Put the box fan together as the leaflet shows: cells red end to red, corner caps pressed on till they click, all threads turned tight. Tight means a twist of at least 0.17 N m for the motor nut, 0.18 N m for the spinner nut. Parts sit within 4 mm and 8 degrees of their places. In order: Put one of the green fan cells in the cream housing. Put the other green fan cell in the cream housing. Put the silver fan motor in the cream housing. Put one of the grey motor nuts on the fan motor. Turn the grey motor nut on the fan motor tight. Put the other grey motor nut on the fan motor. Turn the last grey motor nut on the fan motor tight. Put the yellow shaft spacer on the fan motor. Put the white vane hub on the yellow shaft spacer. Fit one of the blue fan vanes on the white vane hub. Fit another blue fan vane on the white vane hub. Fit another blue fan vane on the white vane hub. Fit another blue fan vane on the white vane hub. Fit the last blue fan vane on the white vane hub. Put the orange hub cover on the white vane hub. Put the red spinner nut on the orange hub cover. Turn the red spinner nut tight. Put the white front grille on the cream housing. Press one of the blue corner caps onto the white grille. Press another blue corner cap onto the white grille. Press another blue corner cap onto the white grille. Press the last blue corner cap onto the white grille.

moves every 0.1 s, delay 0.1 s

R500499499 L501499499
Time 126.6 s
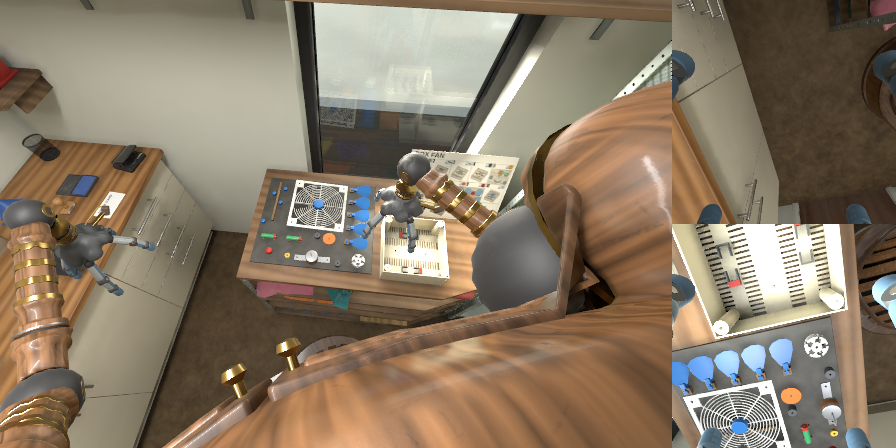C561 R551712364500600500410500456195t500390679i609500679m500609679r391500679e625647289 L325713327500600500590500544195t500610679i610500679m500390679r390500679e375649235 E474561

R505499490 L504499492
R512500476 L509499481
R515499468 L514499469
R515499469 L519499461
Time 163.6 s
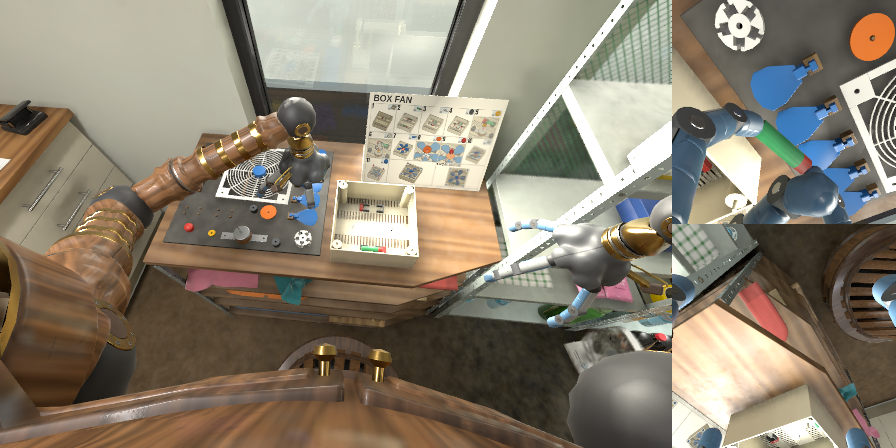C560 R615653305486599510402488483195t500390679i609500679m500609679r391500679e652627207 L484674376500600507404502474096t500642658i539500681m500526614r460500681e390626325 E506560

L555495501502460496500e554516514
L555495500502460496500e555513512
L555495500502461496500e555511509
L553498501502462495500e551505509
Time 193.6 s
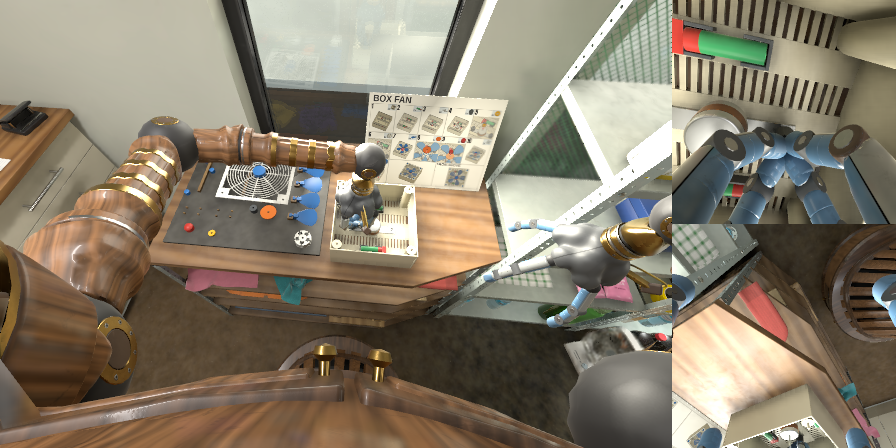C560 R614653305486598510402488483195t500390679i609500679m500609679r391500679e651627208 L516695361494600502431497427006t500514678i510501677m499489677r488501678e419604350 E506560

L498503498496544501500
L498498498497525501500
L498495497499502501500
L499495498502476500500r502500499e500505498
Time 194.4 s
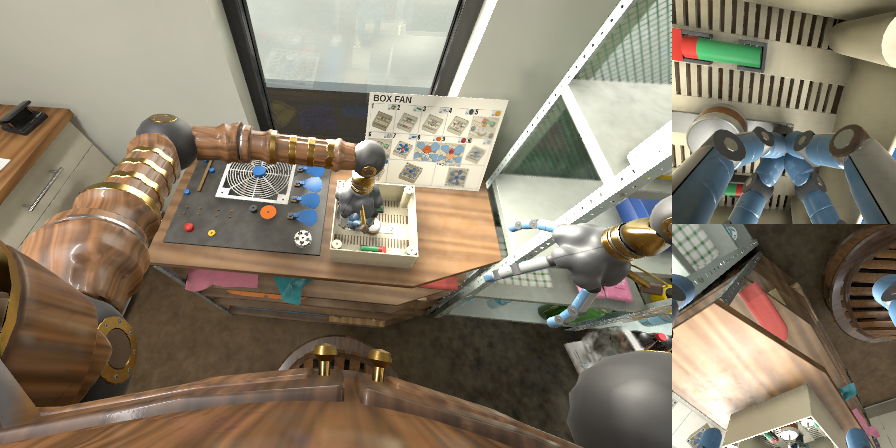C560 R614653305486598510402488483195t500390679i609500679m500609679r391500679e651627207 L516693361494600500442497418007t500514678i511501678m500488678r489501678e418602350 E506560

L499500499504452500500e499522490
L499499499504452500500
L499499499504452500500e501521490
L499502499503461500500
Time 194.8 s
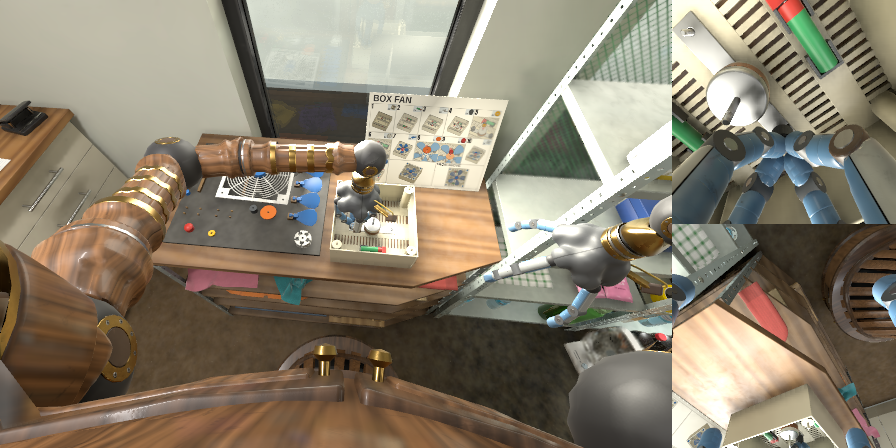C560 R614653305486598510402488483195t500390679i609500679m500609679r391500679e651627207 L516693361493600500514501401007t500514678i511501678m500488678r488501678e418613346 E506560

L499507500502481500500
L499509499500505500500
L499505499498529500500e501486508
L499505499497545500500e502478512
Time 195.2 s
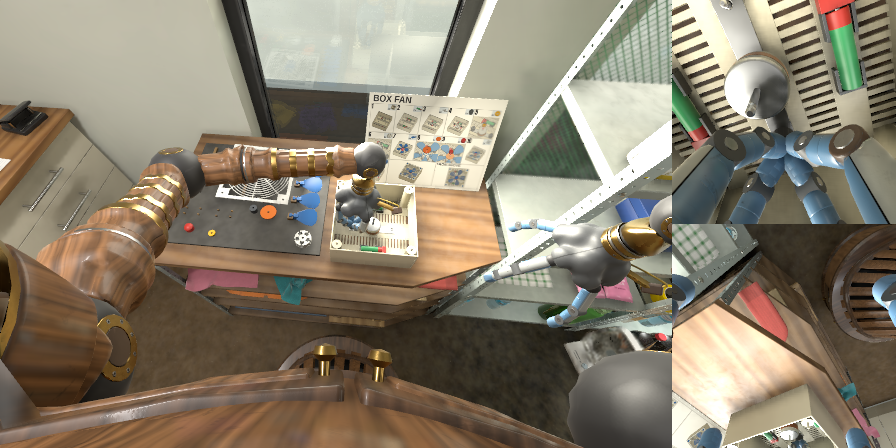C560 R615653305486598510402488483195t500390679i609500679m500609679r391500679e651627208 L516695361493600501529502404006t500514678i510501677m499488678r488501678e418617344 E506560

L499505498497550500500i498499499e503477512
L499504498496550500500e503478511
L498504499495550500500e503480509
L498504498496550500500e505480509
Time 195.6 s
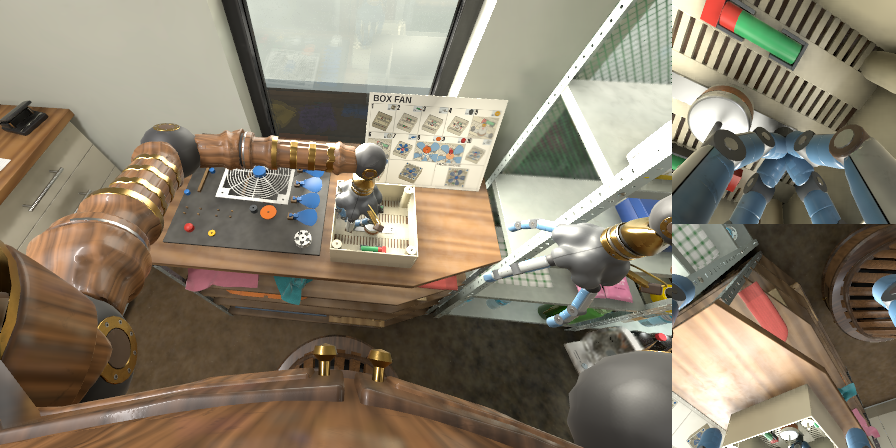C560 R615653305486598510402488483195t500390679i609500679m500609679r391500679e651627208 L516695361493600501456498410006t500514678i510501677m498489677r488502678e418607349 E506560

L498504498496550501500
L499504497496550501500
L499501497497537500500
L498496498498516500500m503501499e503489504
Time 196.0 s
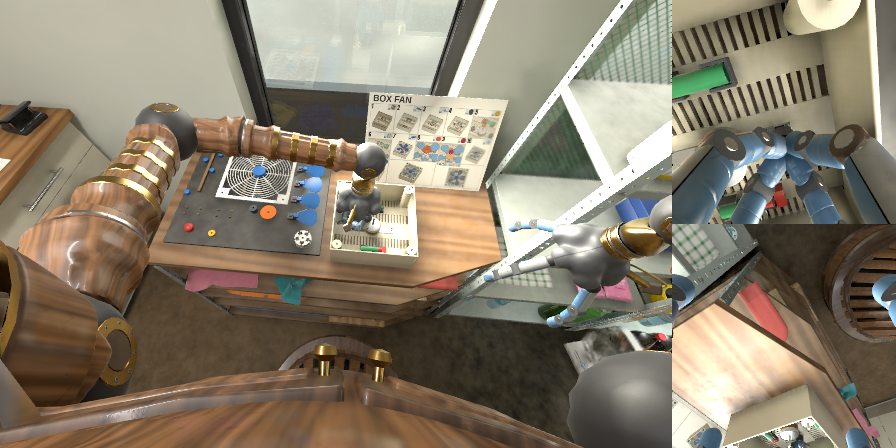C560 R614653305486598510402488483195t500390679i609500679m500609679r391500679e651627207 L516695361493600501408494462006t500514678i510501677m498489677r488502678e420598353 E506560

L498494498500491500500i498499499
L499496499502468500500r502499499
L499499499503455500500e498517494
L499499499503451500500r502500499
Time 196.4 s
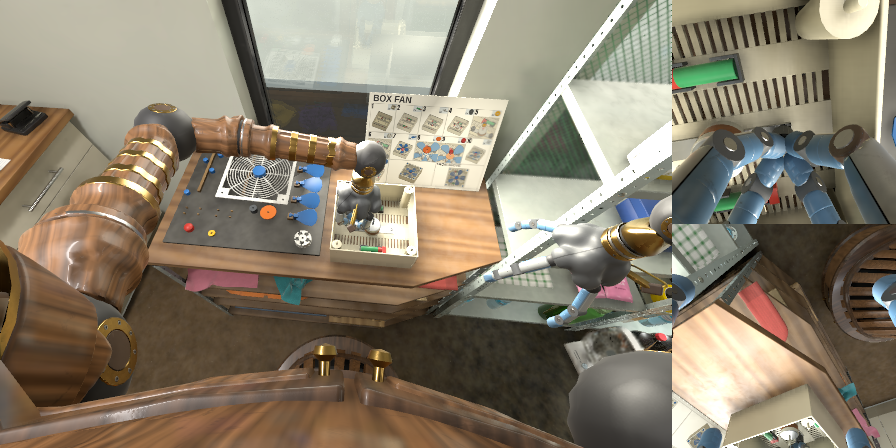C560 R614653305486598510402488483195t500390679i609500679m500609679r391500679e651627207 L516693361493600500420495440007t500514678i511500677m500487678r488501678e419598352 E506560

L499499499504451500500m501503499
L499500499504452499500e498521491
L499500499504452499500
L499500499503451500500e500522490
